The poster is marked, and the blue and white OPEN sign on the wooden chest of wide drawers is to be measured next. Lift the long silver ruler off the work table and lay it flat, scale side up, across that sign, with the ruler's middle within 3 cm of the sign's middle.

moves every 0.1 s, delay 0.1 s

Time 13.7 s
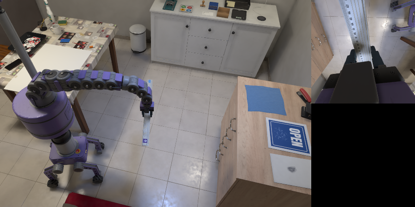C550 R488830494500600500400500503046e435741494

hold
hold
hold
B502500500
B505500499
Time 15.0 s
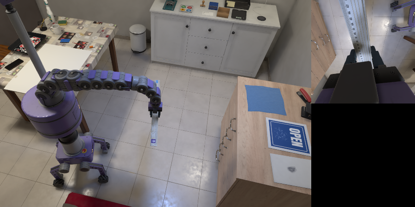C550 R505830493500600500400500505046e451742493

B544499495
B547499495
B552499494
B555499493
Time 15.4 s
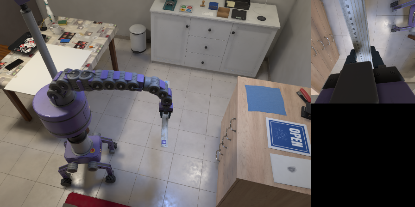C550 R524830491500600500400500506046e470742492

B557499493
B560499493
B563498493
B565498493
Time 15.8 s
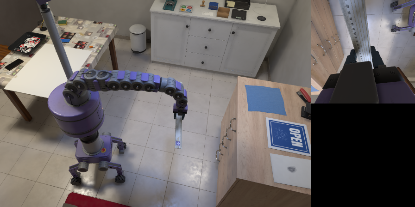C550 R546830489500600500400500508046e495742491

B567498492
B569499492
B571499492
B572498492
